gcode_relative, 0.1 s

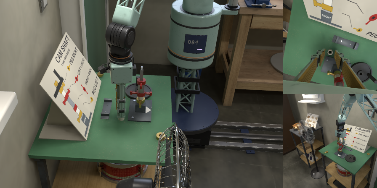R 797 -377 59, 1 0 -100, -99 -17 -1, 44. Camera 1955 -280 979, -81 -1 -59, -3 100 3

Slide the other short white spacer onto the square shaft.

G4 P0
